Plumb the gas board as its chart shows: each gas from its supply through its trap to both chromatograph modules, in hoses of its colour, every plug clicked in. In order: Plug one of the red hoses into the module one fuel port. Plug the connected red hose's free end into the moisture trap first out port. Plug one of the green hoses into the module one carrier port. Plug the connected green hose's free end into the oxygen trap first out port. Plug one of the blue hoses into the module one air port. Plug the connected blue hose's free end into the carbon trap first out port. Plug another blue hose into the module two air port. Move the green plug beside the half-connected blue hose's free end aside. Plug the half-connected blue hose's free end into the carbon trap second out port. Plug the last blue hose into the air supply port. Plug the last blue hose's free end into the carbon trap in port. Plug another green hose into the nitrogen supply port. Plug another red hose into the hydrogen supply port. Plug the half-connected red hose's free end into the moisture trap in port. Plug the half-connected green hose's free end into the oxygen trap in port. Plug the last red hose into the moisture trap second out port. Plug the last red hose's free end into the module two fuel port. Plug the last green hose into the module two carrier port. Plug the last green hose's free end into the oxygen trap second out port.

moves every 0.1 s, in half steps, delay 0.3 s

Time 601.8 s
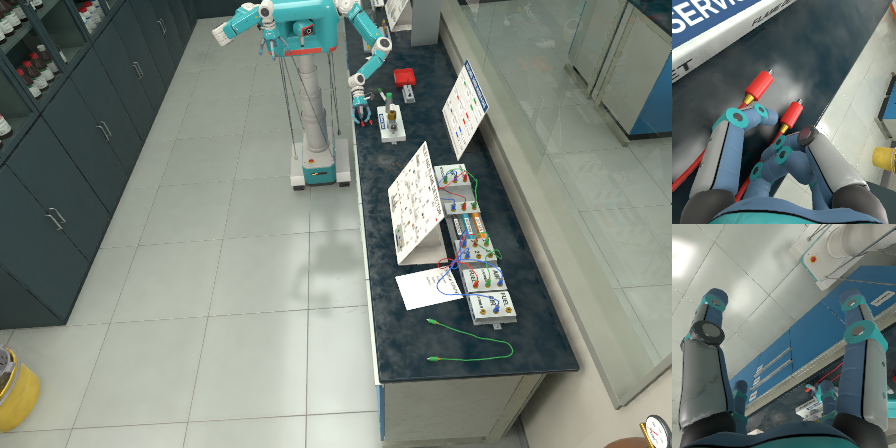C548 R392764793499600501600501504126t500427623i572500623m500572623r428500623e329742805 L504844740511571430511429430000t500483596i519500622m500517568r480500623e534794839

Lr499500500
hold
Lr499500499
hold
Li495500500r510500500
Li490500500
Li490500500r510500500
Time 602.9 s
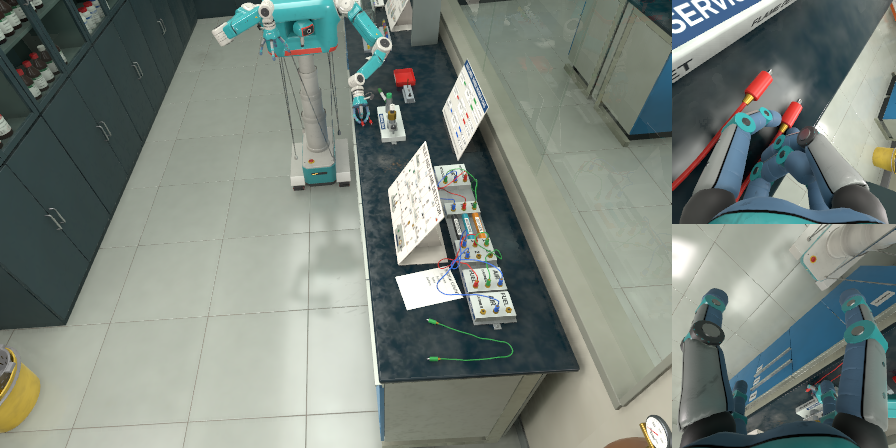C548 R392764793499600501600501504126t500427623i572500623m500572623r428500623e329742805 L504844740511571430511429430000t500483596i511500624m500517568r490500624e534793839

Li488500496r505500497
Li489500494r508500495
Li492500494r511500493
Li499500497r513500492
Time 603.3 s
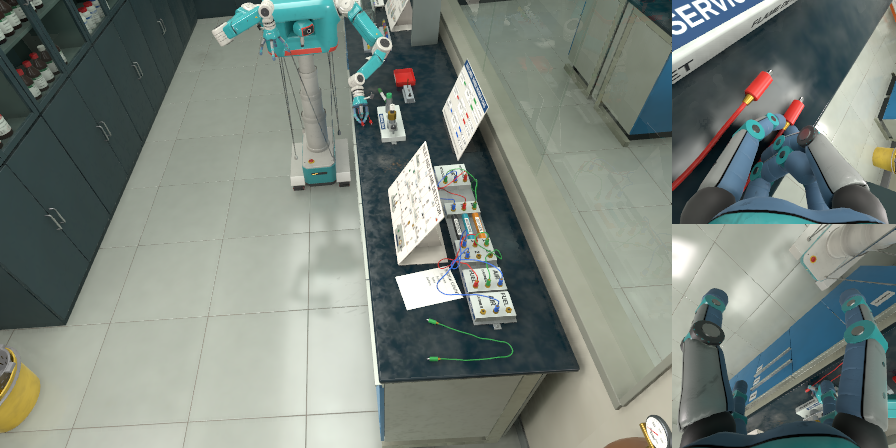C548 R392764793499600501600501504126t500427623i572500623m500572623r428500623e329742805 L504843740511571430511429430000t500482596i505500625m500517568r490500625e534793839

Li503500499r516500490
Li504500498r517500489
L500498500
L500496500
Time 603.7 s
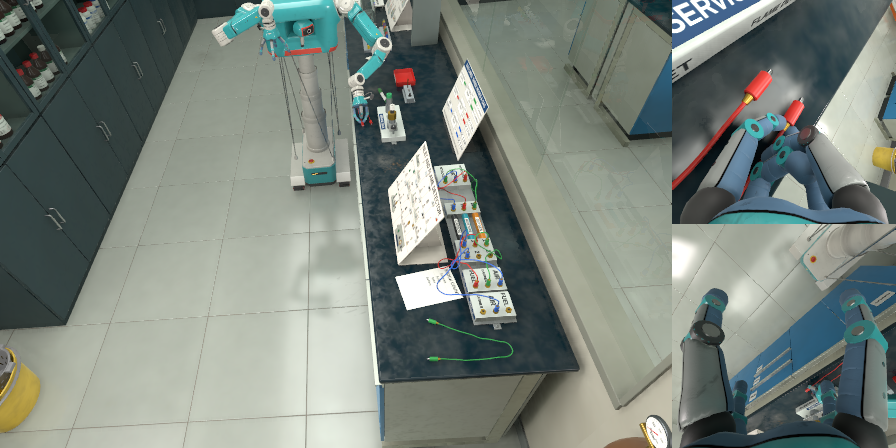C548 R392764793499600501600501504126t500427623i572500623m500572623r428500623e329742805 L503844740511571430511429430000t500483596i508500624m500517568r492500623e534794839

L499488502
L501478503
L502466501i494500498r487500508
L500464500r482500509
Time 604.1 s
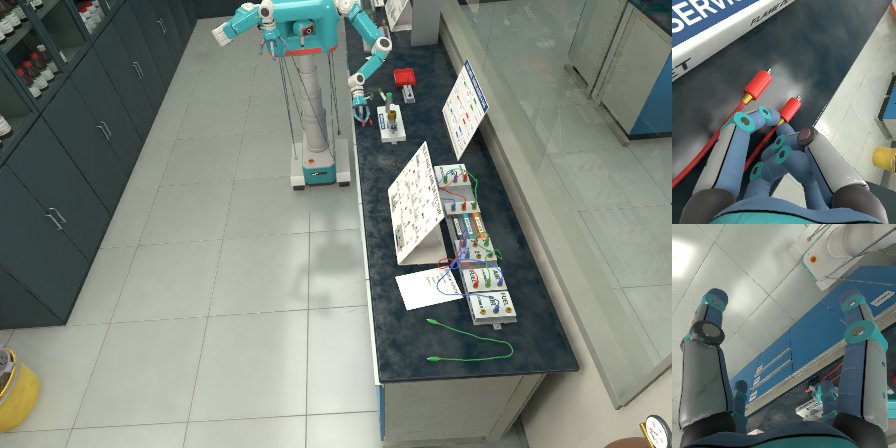C548 R392764793499600501600501504126t500427623i572500623m500572623r428500623e329742805 L503843741511571430511430430000t500482596i516500624m500517568r502500617e534793839

L499478502i494500499r479500509
L499492502r494500503
Lr504500499
Lr508500498
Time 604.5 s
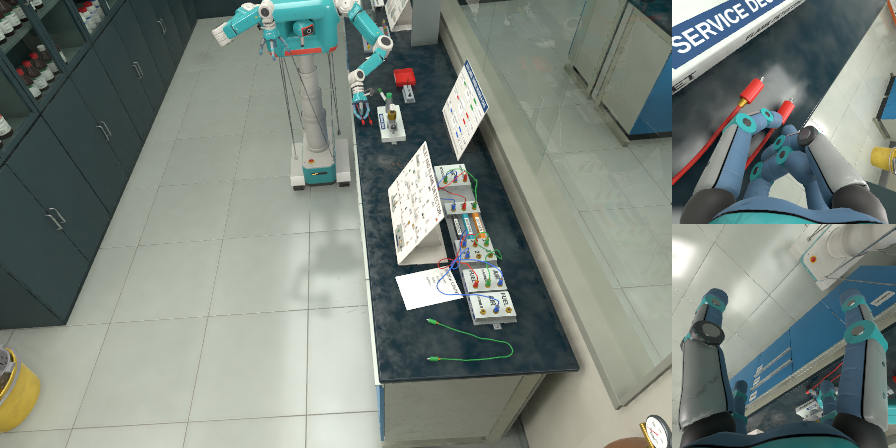C548 R392764793499600501600501504126t500427623i572500623m500572623r428500623e329742805 L504837740511571430511429430000t500483596i511500623m500516568r488500625e535791838

Li511500500r491500499
Li511500500r490500500
Lr490500499
Lr496500499
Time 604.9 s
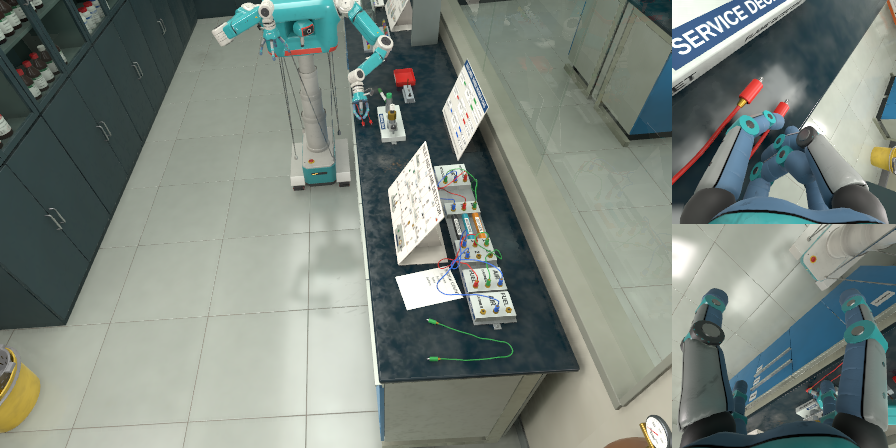C548 R392764793499600501600501504126t500427623i572500623m500572623r428500623e329742805 L504837740511571430511429430000t500483596i511500623m500516568r489500624e535791838

hold
hold
hold
hold
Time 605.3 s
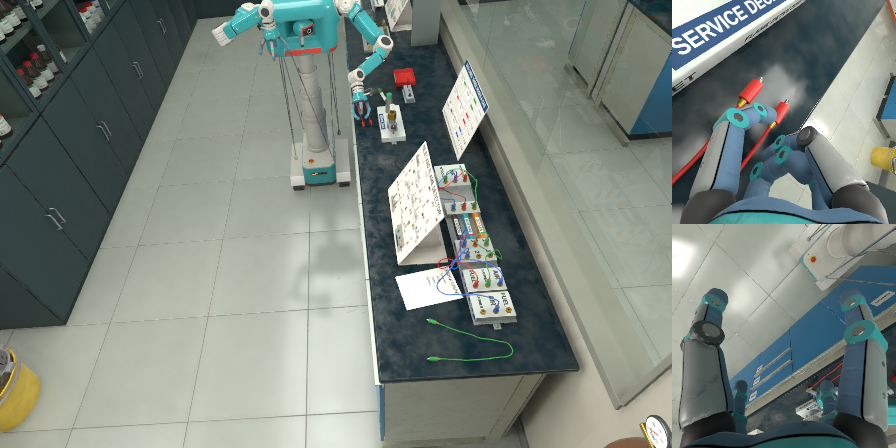C548 R392764793499600501600501504126t500427623i572500623m500572623r428500623e329742805 L504837740511571430511429430000t500482596i520500623m500517568r480500623e535791838

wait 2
L498496514
L496494524e512496514
L497494518e508496508
Le503500503
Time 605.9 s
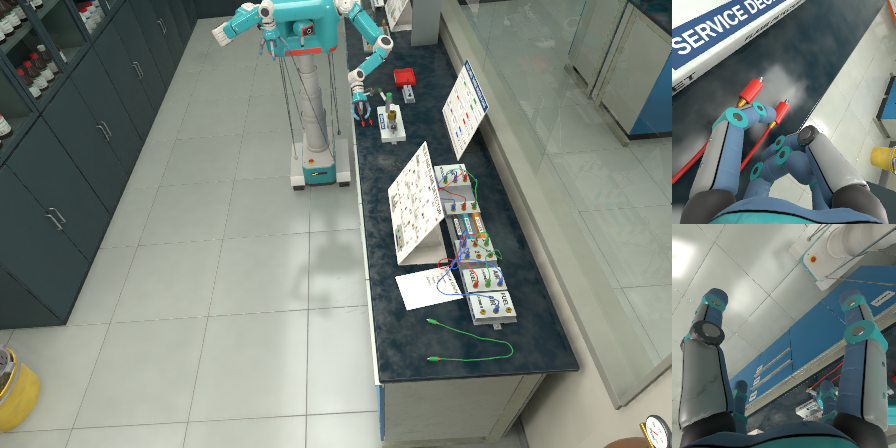C548 R392764793499600501600501504126t500427623i572500623m500572623r428500623e329742805 L503837742511571430511429430000t500483596i520500623m500517568r480500623e536791839

hold
hold
L501496503
hold
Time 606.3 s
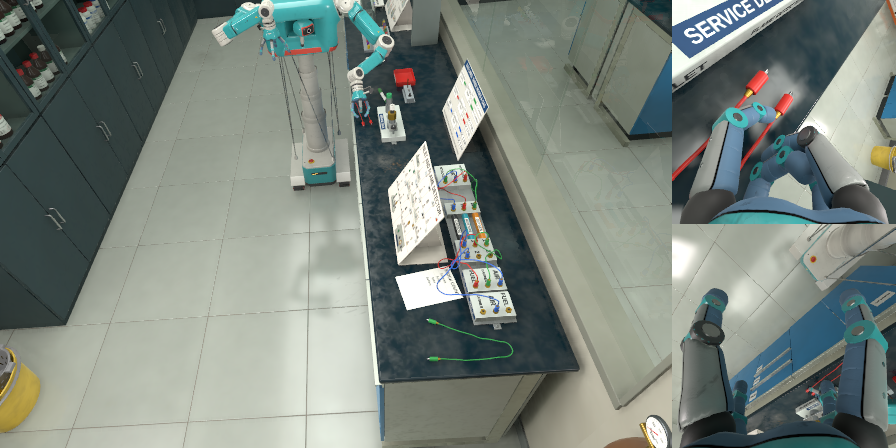C548 R392765793499600501600501504126t500427623i572500623m500572623r428500623e329742805 L503837743511571430511429430000t500482596i520500623m500517568r480500623e537791840

hold
L501496503
hold
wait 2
L502502494
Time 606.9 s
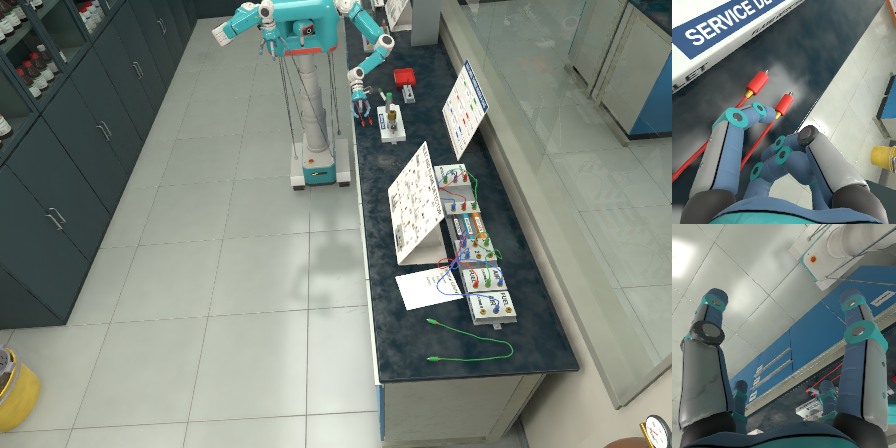C548 R392764793499600501600501504126t500427623i572500623m500572623r428500623e329742805 L503837744511571430511429430000t500483596i520500623m500517568r480500623e537791840

L504506486
L502508486
L502512490
L502516494
L502518496498500499500
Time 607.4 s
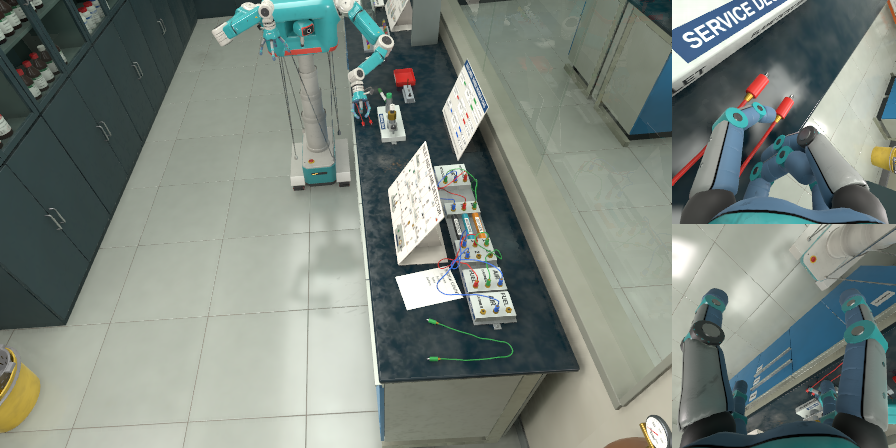C548 R392764793499600501600501504126t500427623i572500623m500572623r428500623e329742805 L504838742511571430511429430000t500482596i520500623m500517568r480500623e536791839

L501518498
L500512500
L499506502
hold
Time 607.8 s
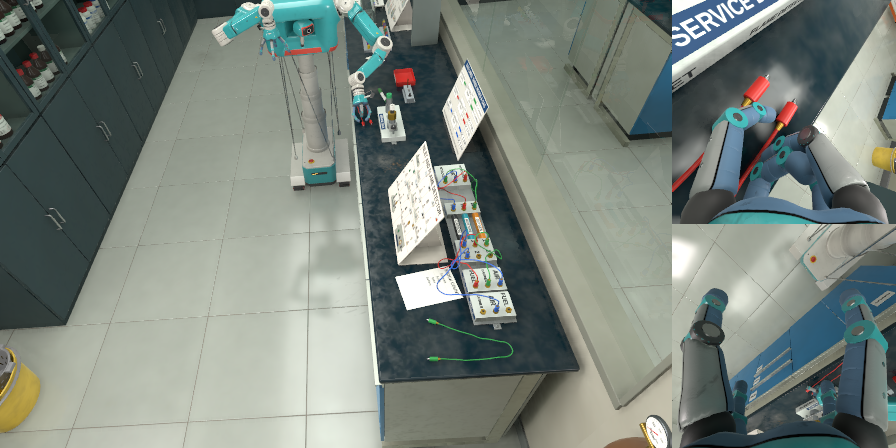C548 R392764793499600501600501504126t500427623i572500623m500572623r428500623e329742805 L504843740511571430511429430000t500482596i520500623m500517567r480500623e534793839

hold
Li500500501
Li499500501
L501498503
L501498503
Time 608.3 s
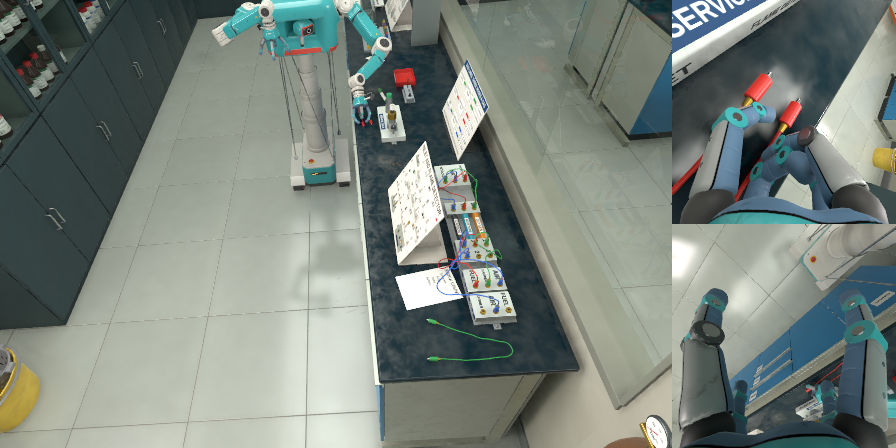C548 R392764793499600501600501504126t500427623i572500623m500572623r428500623e329742805 L504844740511570430510429430000t500482596i520500624m500517568r480500623e534793839

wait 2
Li495500499r510500500
Li490500500
Lr510500500
Lr510500499
L499498502i496500500
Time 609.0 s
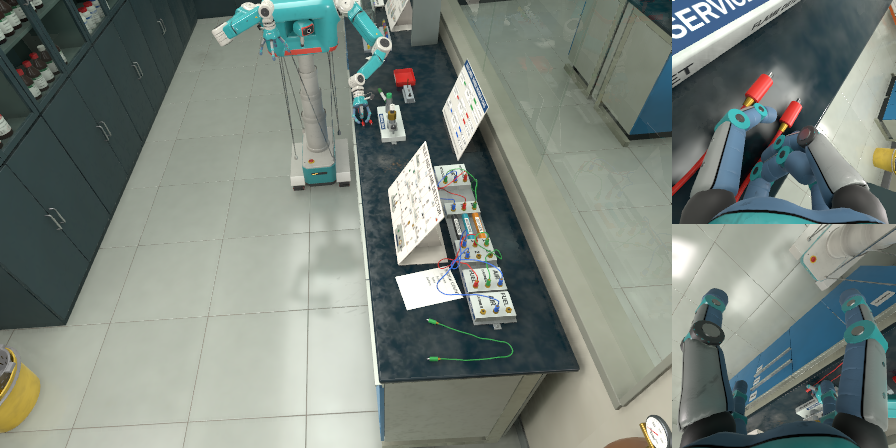C548 R392764793499600501600501504126t500427623i572500623m500572623r428500623e329742805 L504844740511570430511429430000t500483596i514500624m500517568r487500624e534793839

Lr504500499
hold
Lr502500498
hold
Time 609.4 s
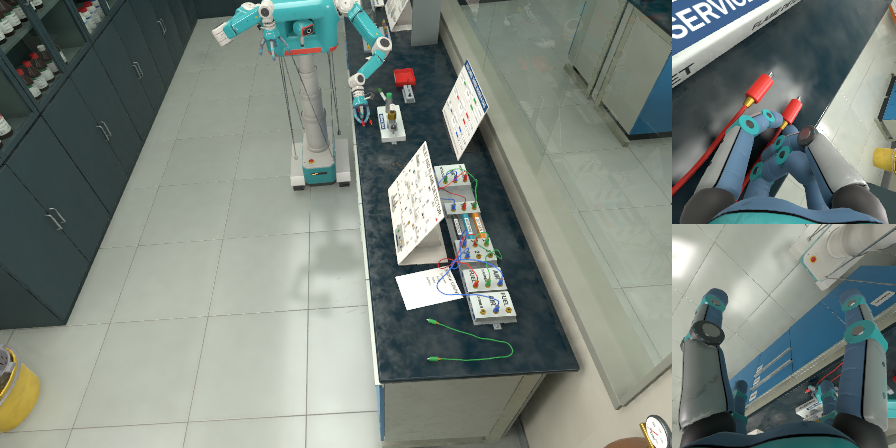C548 R392764793499600501600501504126t500427623i572500623m500572623r428500623e329742805 L504844740511570430511429430000t500482596i511500625m500517568r493500624e534793839

Lr502500498
hold
hold
Lr502500499
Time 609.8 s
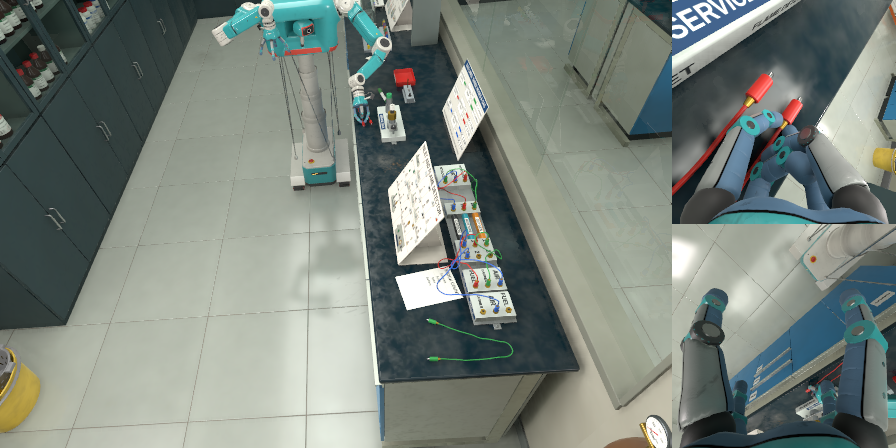C548 R392764793499600501600501504126t500427623i572500623m500572623r428500623e329742805 L504843740511570430511429430000t500482596i511500625m500517567r493500623e534793839

Li494500499r491500499
Lr490500500
Lr490500499
Li499500499r495500500
Li504500500r500500501
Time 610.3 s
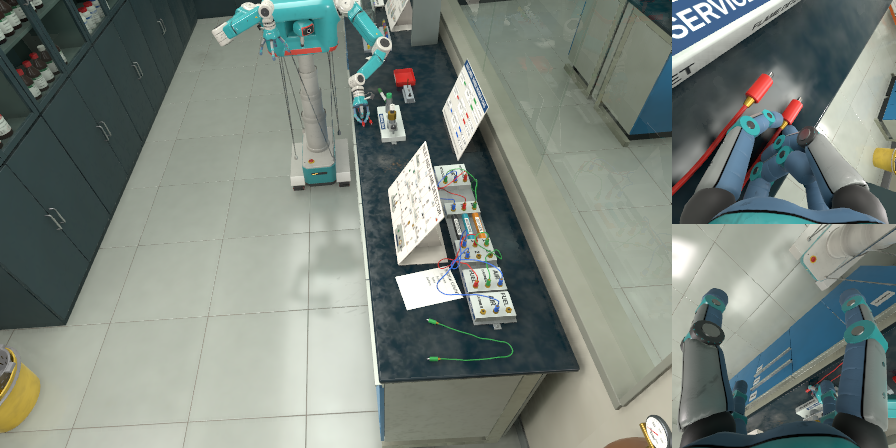C548 R392764793499600501600501504126t500427623i572500623m500572623r428500623e329742805 L504844740511570430511429430000t500482596i509500625m500517568r490500622e534793839

Li509500501r502500501
Li513500502r503500501
Li515500503
Li513500503
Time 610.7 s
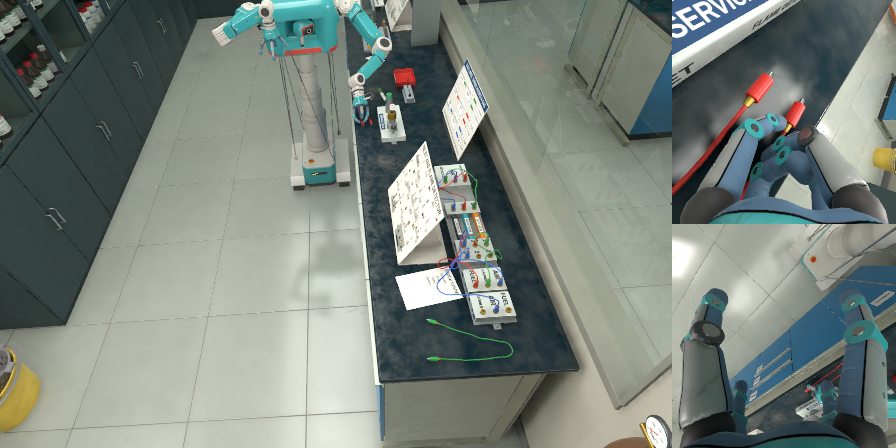C548 R392764793499600501600501504126t500427623i572500623m500572623r428500623e329742805 L504844740511570430511429430000t500482596i507500623m500517568r484500622e534793839

L502498501i508500504
Li497500502
Li490500500
hold
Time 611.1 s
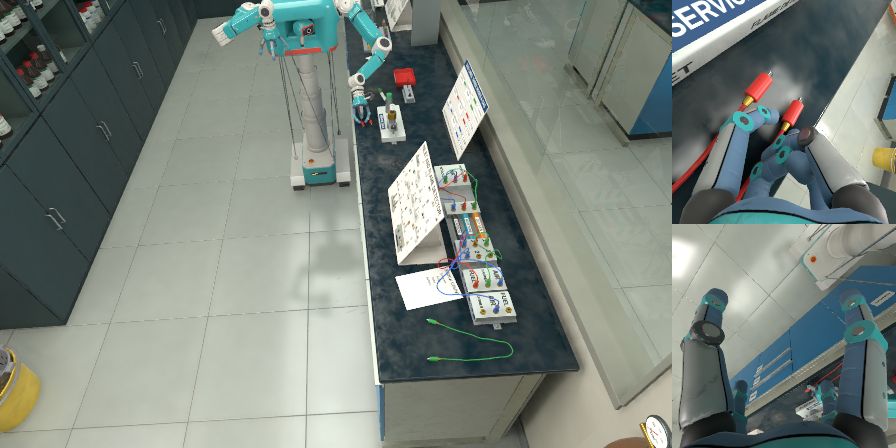C548 R392764793499600501600501504126t500427623i572500623m500572623r428500623e329742805 L504843740511570430511429430000t500483596i519500625m500517568r486500623e534793839

Li487500497
L499502497i485500494
Li487500493
Li494500495
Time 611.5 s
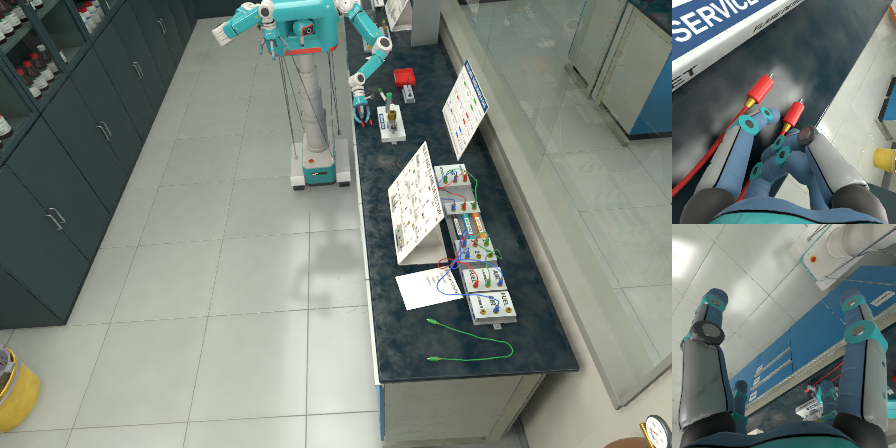C548 R392764793499600501600501504126t500427623i572500623m500572623r428500623e329742805 L505843740511570430511429430000t500482596i513500626m500517568r487500623e534793839

Li504500499r501500499
Li510500500r503500498
Li512500502r504500497
Li510500504r502500499
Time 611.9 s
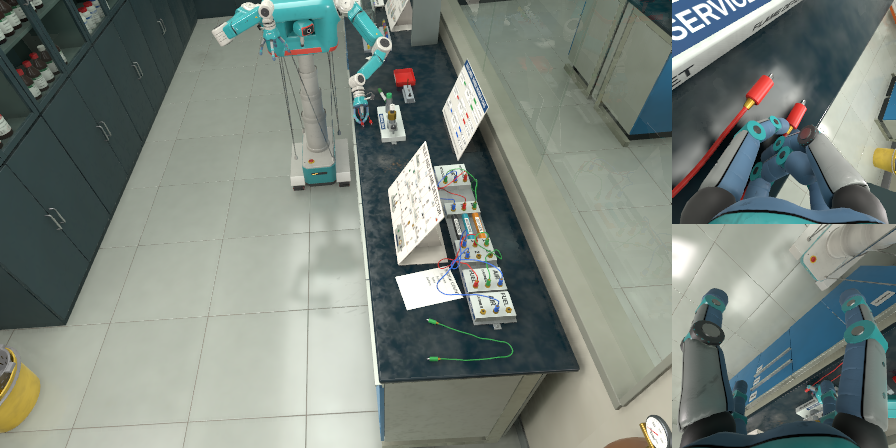C548 R392764793499600501600501504126t500427623i572500623m500572623r428500623e329742805 L504844740511570430511429430000t500483596i503500621m500517568r485500623e534793839

Li504500502r500500501
Li493500501r507500501
Li490500499r506500501
Li490500499r505500501
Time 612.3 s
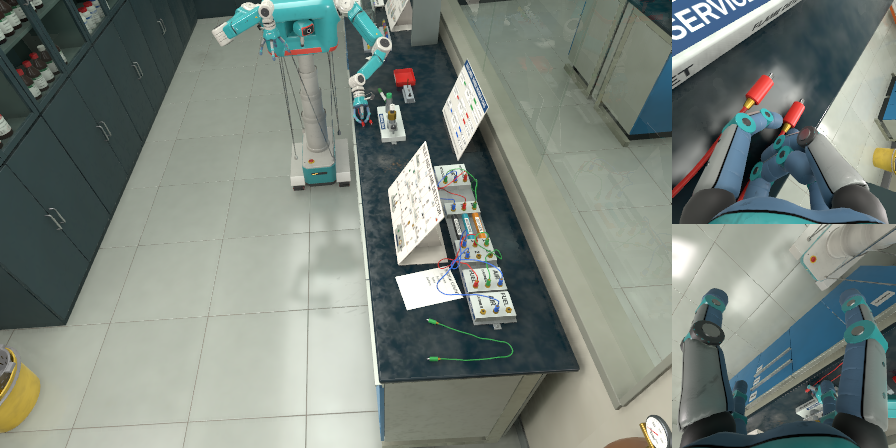C548 R392764793499600501600501504126t500427623i572500623m500572623r428500623e329742805 L504844740511570430511429430000t500482596i513500623m500517568r488500621e534793839

Li489500497
Li488500496r505500499
Li489500494r508500497
Li493500494r511500495
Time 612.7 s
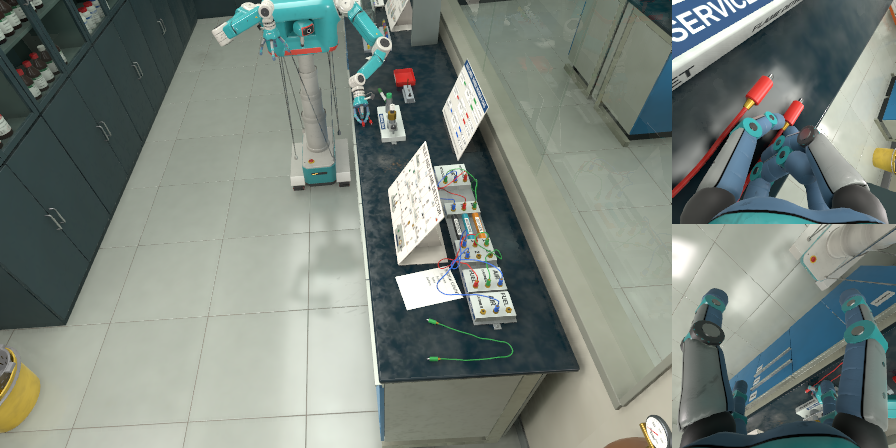C548 R392764793499600501600501504126t500427623i572500623m500572623r428500623e329742805 L504843740511570430511429430000t500482596i507500625m500517568r491500624e534793839

Li500500498r514500493
Li504500499r516500491
L502498501i504500499r516500490
Li501500497
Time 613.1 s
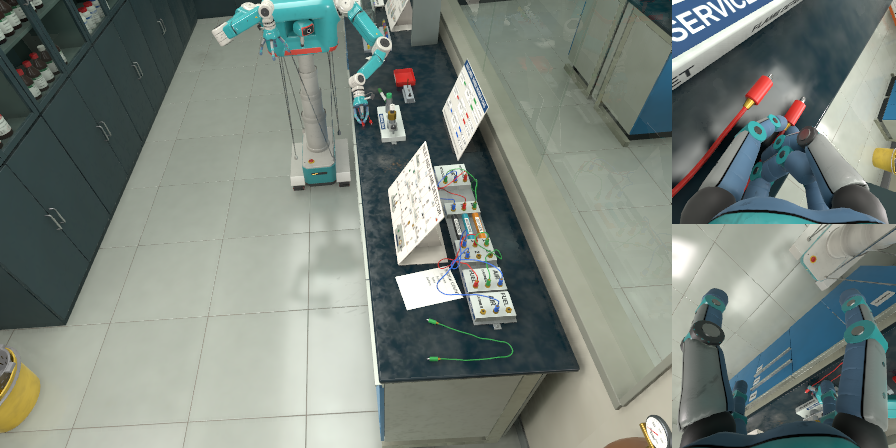C548 R392764793499600501600501504126t500427623i572500623m500572623r428500623e329742805 L504843740511570430511429430000t500483596i506500624m500517568r491500625e534793839

hold
hold
hold
Li497500499r489500505
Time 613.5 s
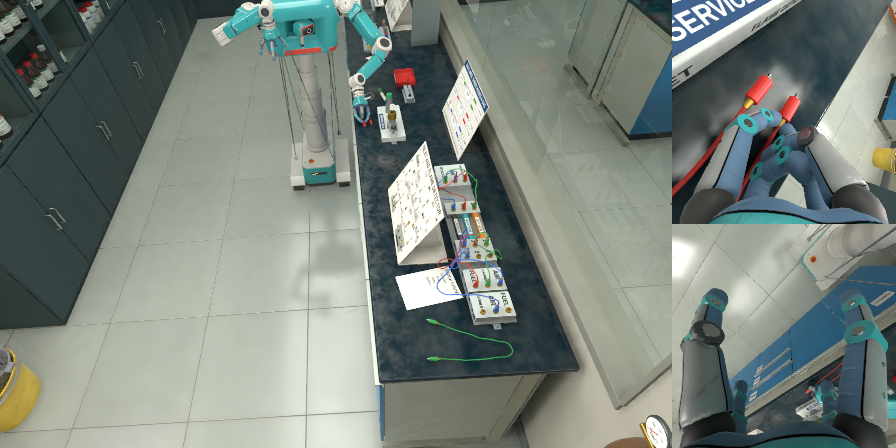C548 R392764793499600501600501504126t500427623i572500623m500572623r428500623e329742805 L504844740511570430511429430000t500482596i514500624m500517568r500500619e534793839

Li496500499r484500506
Li494500498
Li497500499r484500504
Li501500500r492500502
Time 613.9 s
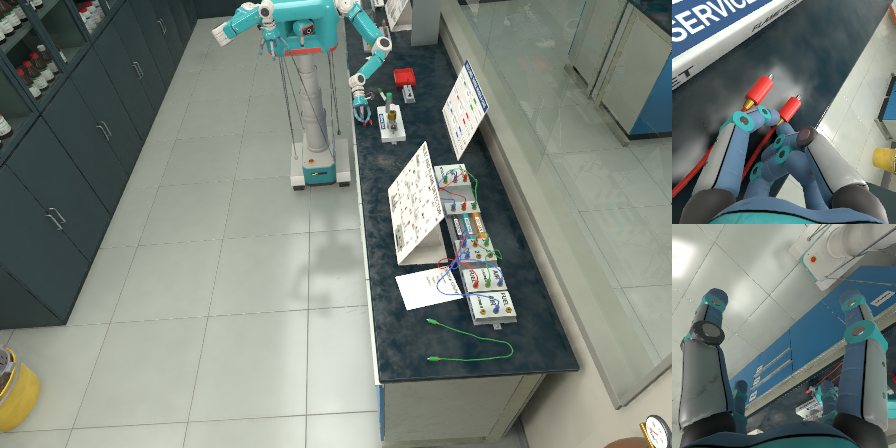C548 R392764793499600501600501504126t500427623i572500623m500572623r428500623e329742805 L505844740511571430511429430000t500483596i514500623m500516568r495500622e534793839

hold
Lr500500501
Lr504500499
Lr508500498
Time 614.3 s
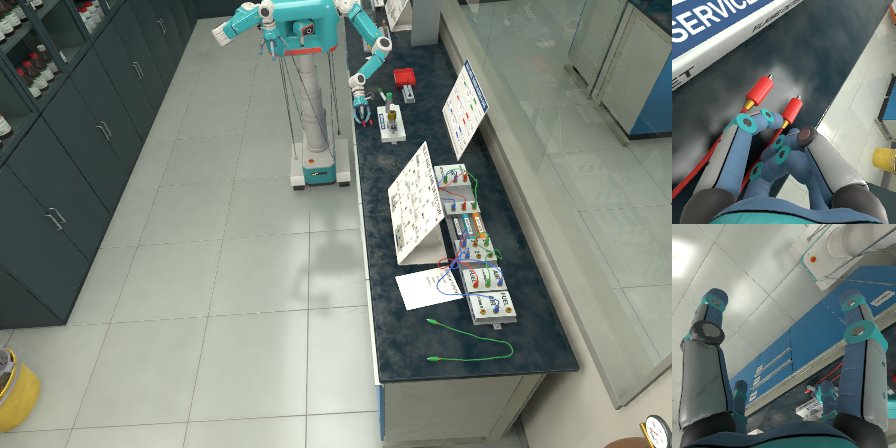C548 R392764793499600501600501504126t500427623i572500623m500572623r428500623e329742805 L505844740511570430511429430000t500482596i512500623m500516568r484500625e534793839

Lr510500497
Lr510500496
Lr502500499
Lr496500501
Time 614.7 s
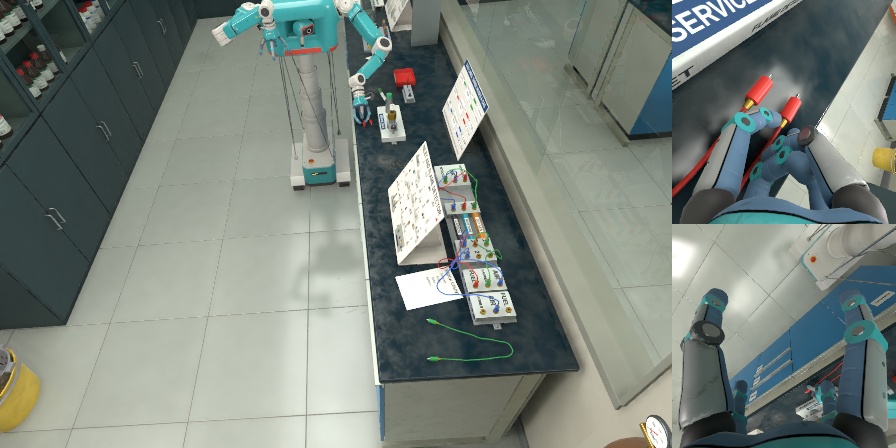C548 R392764793499600501600501504126t500427623i572500623m500572623r428500623e329742805 L505844740511571430511429430000t500482596i513500623m500517568r490500623e534793839

Lr494500502
Lr495500501
Lr496500500
hold
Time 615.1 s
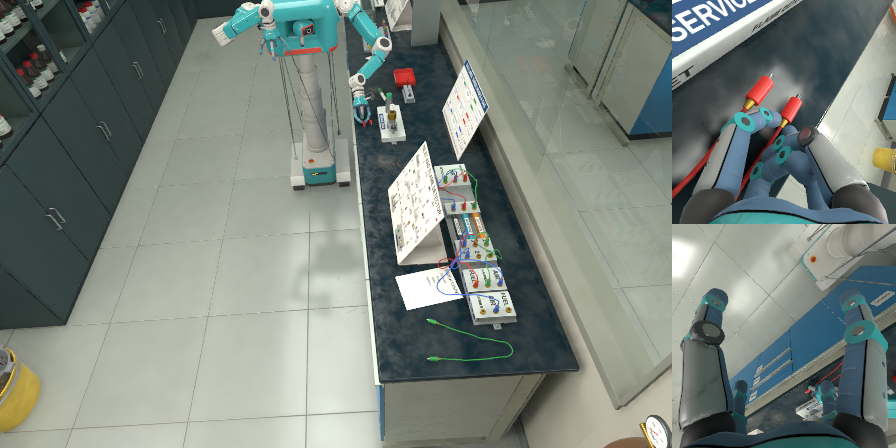C548 R392764793499600501600501504126t500427623i572500623m500572623r428500623e329742805 L505844740511571430511429430000t500483596i513500623m500517568r492500622e534793839

hold
hold
L500496500
hold
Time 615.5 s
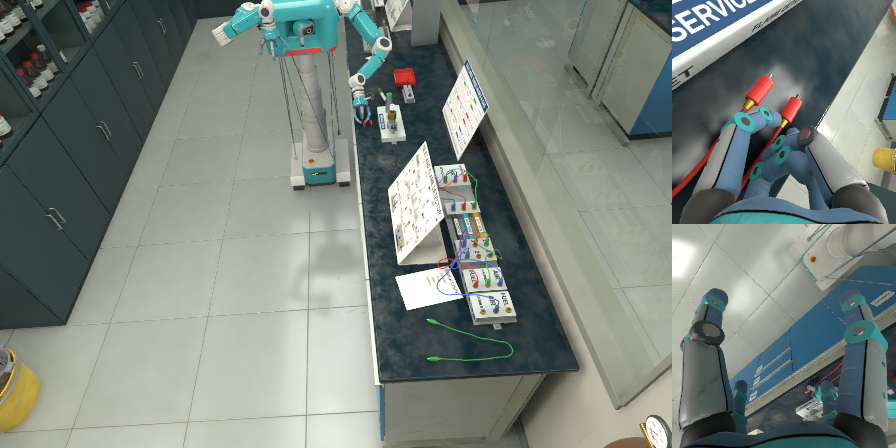C548 R392764793499600501600501504126t500427623i572500623m500572623r428500623e329742805 L505844740511570430511429430000t500482596i513500623m500517568r487500623e534793839

L502496501
hold
hold
hold
